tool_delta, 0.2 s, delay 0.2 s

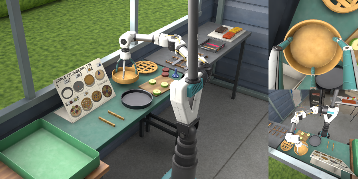R -62 1283 2269, 0 100 1, 78 1 -62, 166, tips 0 -91 201, 77 44 202, -77 43 202. Base. Camera 1355, 0 53 85, 100 0 0

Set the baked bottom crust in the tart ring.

R435601494500500500509t500475489i530519484m470522483 B500500500
